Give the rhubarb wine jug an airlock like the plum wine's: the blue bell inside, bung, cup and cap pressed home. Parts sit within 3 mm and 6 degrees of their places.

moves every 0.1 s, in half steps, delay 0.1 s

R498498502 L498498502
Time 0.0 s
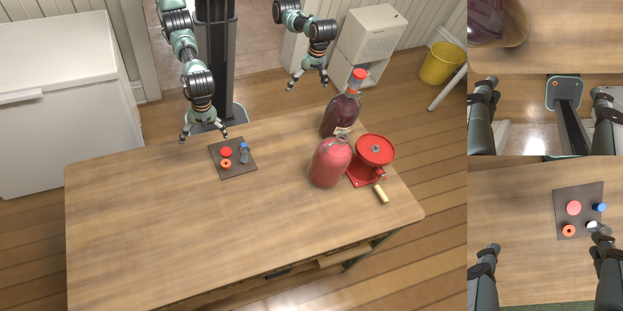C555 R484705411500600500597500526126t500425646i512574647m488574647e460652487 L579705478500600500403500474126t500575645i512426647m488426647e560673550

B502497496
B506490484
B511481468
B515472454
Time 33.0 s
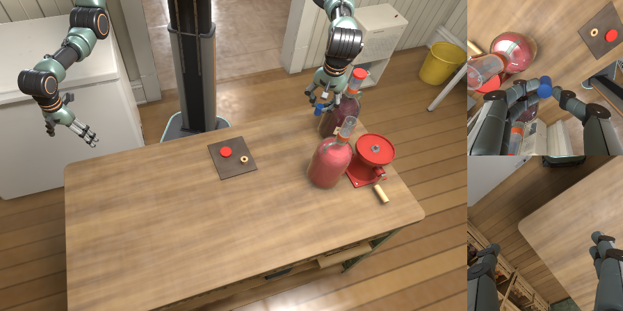C555 R376705407500600501598500481126t500425646i512574647m488574647e388652486 L579667417503600507409500542015t500518645i512485646m488486647e581619492

L572444475496500502500
L569460472490500503500t500491497
L558478477488500503500
L539492485490500501500
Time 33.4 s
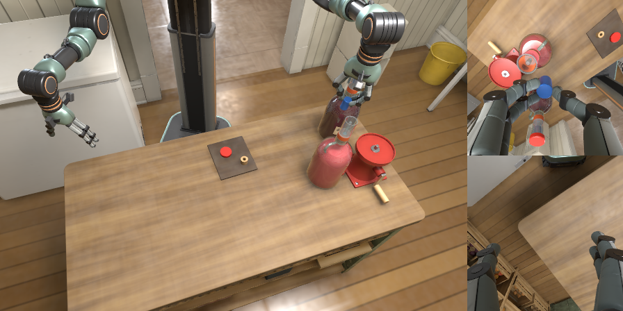C555 R376705407500600501598500481126t500425646i512574647m488574647e388652486 L594656411501600503409499542015t500518645i512485646m488486647e578618485

L515498494m500508497
L502496500
hold
hold
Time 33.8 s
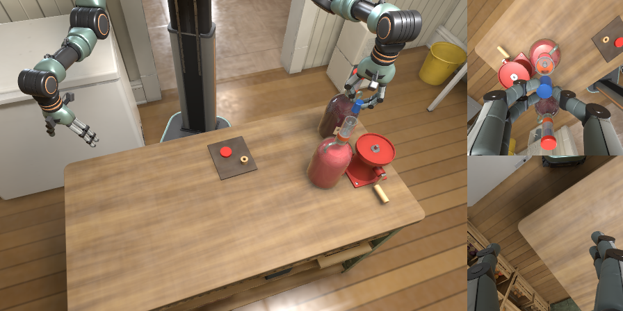C555 R376705407500600501598500481126t500425646i512574647m488574647e388652486 L598656409500600500409500542015t500518645i512485646m488486647e578618484

hold
hold
L499498506
hold
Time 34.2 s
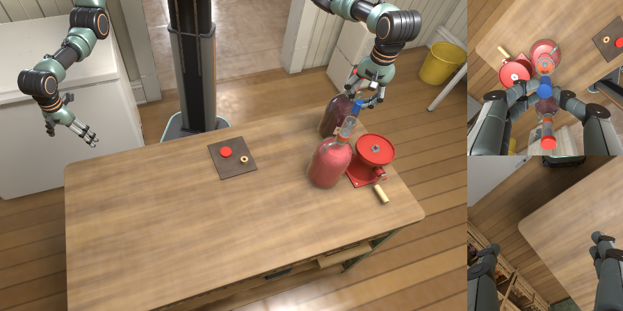C555 R376705407500600501598500481126t500425646i512574647m488574647e388652486 L598656409500600500409500542015t500518645i512485646m488486647e578618484

L497496506
hold
hold
hold
L495500495
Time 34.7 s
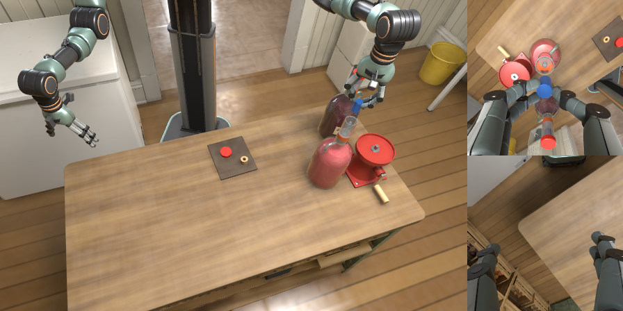C555 R376705407500600501598500481126t500425646i512574647m488574647e388652486 L598656410501600500409501542015t500518645i512485646m488486647e578618485

L490504483
L485508478500500502500
L485512478
L490516487
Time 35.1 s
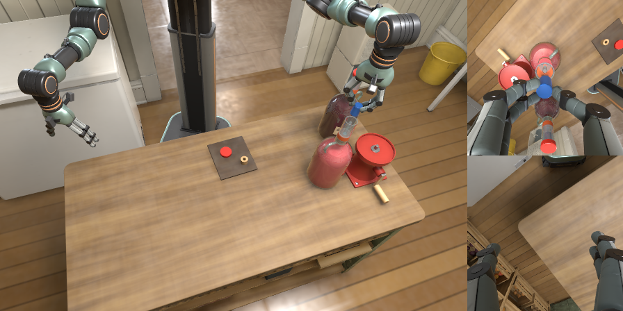C555 R376705407500600501598500481126t500425646i512574647m488574647e388652486 L596658405499600500409499542015t500518645i512485646m488486647e573622478

L496516498
L501516506
L501516506
L498518504
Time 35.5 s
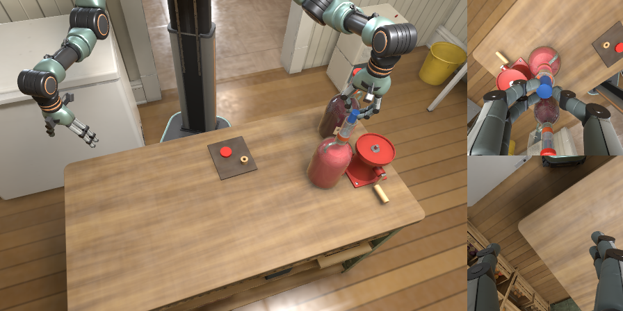C555 R376705407500600500598500481126t500425646i512574647m488574647e388652486 L596662404499600500409499542015t500518645i512485646m488486647e572623478

L496518502
L496516502
L496514504
hold
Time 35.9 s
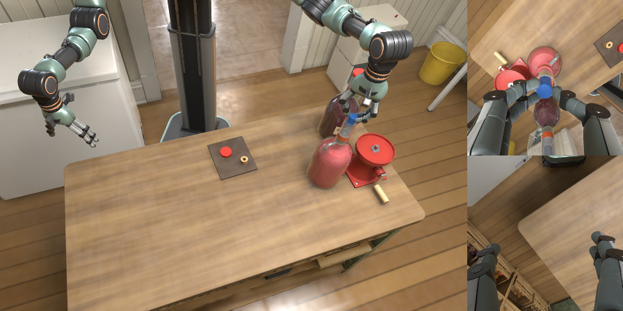C555 R376705407500600501598500481126t500425646i512574647m488574647e388652486 L595666404500600500409499542015t500518645i512485646m488486647e572625478

L498500504
hold
hold
hold
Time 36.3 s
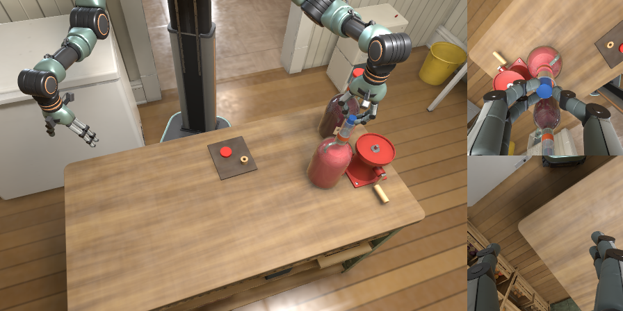C555 R376705407500600501598500481126t500425646i512574647m488574647e388652486 L595667404500600500409500542015t500518645i512485646m488486647e572625478

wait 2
Lt500494498i500505499m500506498
Lt500498499i500502499m500502499
Lt500501500i500499500m500499500
Lt500502500i500498500m500498500
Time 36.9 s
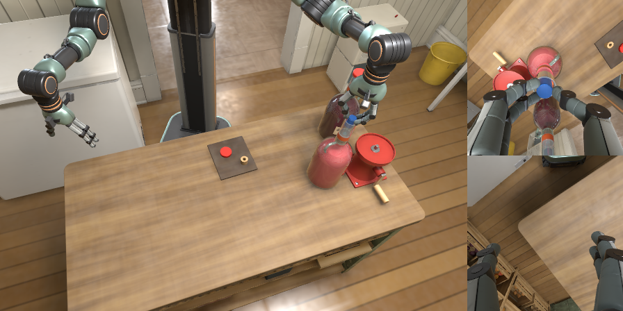C555 R376705407500600501598500481126t500425646i512574647m488574647e388652486 L595667404500600500409499542017t500519645i512485647m488485647e572625478

Lt500503500i500496500m500497500
Lt500504500i500496500m500496500
Lt500507500i500492500m500490500
Lt500505500
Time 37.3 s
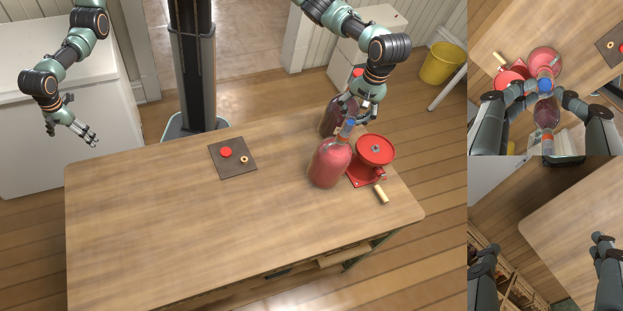C555 R376705407500600501598500481126t500425646i512574647m488574647e388652486 L595667404500600500409499542026t500523645i512480647m488481647e572625478

Lm500494500
hold
hold
hold
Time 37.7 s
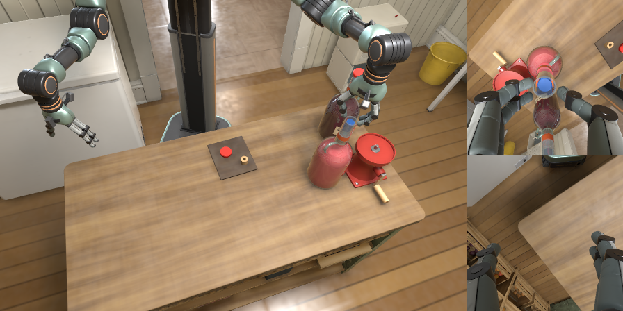C555 R376705407500600501598500481126t500425646i512574647m488574647e388652486 L595667404500600500409500542034t500526645i512475647m488475647e572625478

hold
hold
L498490504t500501500i500499500m500499499
L500482502t500510500i500490500m500490499
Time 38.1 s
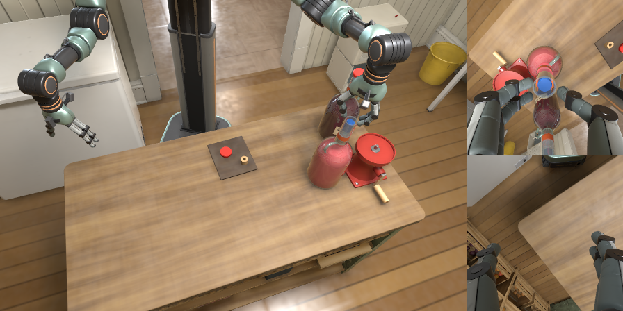C555 R376705407500600501598500481126t500425646i512574647m488574647e388652486 L595666404500600500409499542034t500526645i512475647m488475647e572625478

L506486501498498500500t500518500i500482500m500482500
L512494501500496500500t500525500i500475500m500475500
L516496498500494500500t500525500i500474500m500474500
L516498498500494500500
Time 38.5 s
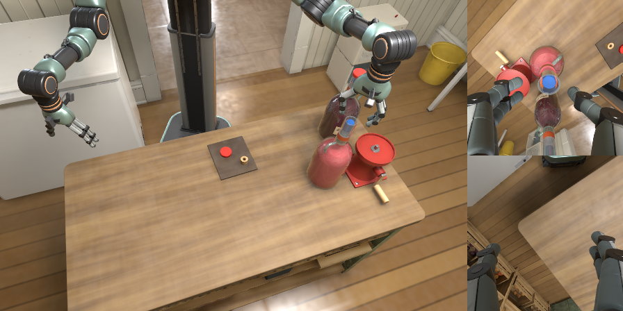C555 R376705407500600500598500481126t500425646i512574647m488574647e388652486 L598665403499600500408499539081t500550646i512452647m488452647e571623476

L514498498500494498500
L514496498500494498500
L516496498498494500500
L516496500498494500500
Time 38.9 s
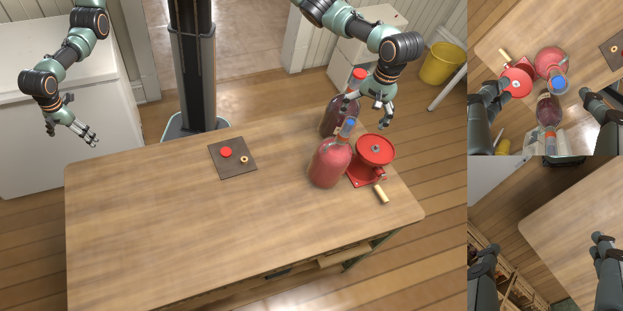C555 R376705407500600501598500481126t500425646i512574647m488574647e388652486 L602665402499600500406499535099t500559646i512442647m488442647e570622473

L514498500500494500500
L514498498500494500500
L514498498500494498500
L514496498500494498500
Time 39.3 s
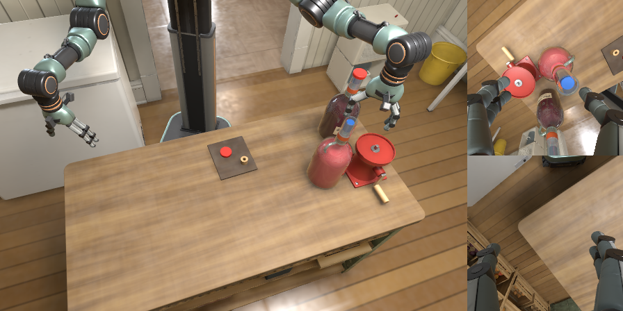C555 R376705407500600501598500481126t500425646i512574647m488574647e388652486 L606665401499600500405500531100t500559646i512442647m488442647e568620470

L514496500500494500500
L514496500500494500500
L514498500500494498500
L512498499
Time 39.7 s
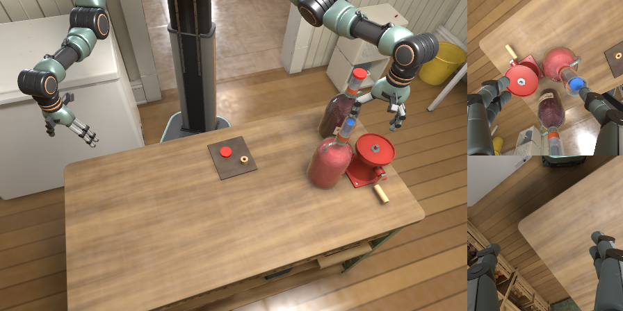C555 R376705407500600500598500481126t500425646i512574647m488574647e388652486 L609665400499600500404500526100t500559646i512442647m488442647e566616467

L506496501500498500500
hold
hold
hold
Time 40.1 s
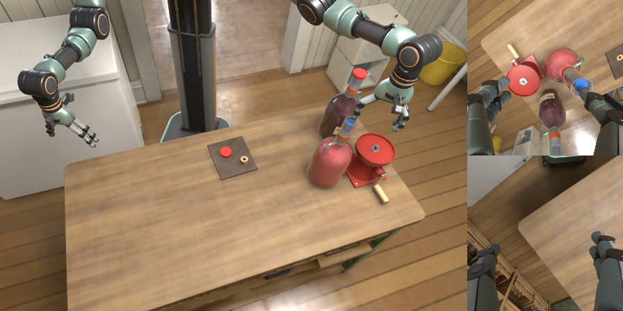C555 R376705407500600501598500481126t500425646i512574647m488574647e388652486 L611665399499600500403499526100t500559646i512442647m488442647e565614465

hold
hold
hold
L495496505
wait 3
